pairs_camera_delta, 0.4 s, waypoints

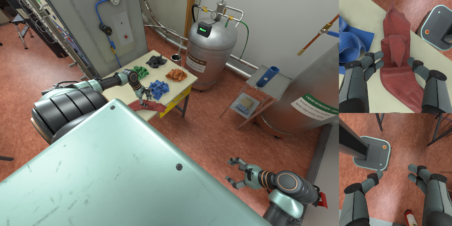R 293 279 561, -35 25 90, 43 -82 39, 55, tips 0 -36 145, 12 35 147, -12 36 147. L -161 -82 843, 27 54 80, -23 84 -49, 52, tips 0 35 145, 12 -34 146, -12 -34 147. Base. Head 40 60. Camera 1517, 0 -50 -87

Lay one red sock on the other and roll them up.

R: position x=+0 y=+0 z=+0 rotation rx=+0.1 ry=+0.0 rz=+0.0 grip=+1 thumb thumb_x=+0 thumb_y=+0 thumb_z=+0 index index_x=+0 index_y=+1 index_z=+1 middle middle_x=+0 middle_y=-1 middle_z=+0 | L: position x=+5 y=+5 z=+6 rotation rx=+2.1 ry=-6.2 rz=+4.3 grip=-1 thumb thumb_x=+0 thumb_y=+0 thumb_z=+0 index index_x=+0 index_y=-1 index_z=+0 middle middle_x=+0 middle_y=+0 middle_z=+0 | base forward=+0 left=+0 turn_left=+0.0 | head pan=-0.1 tilt=+0.0
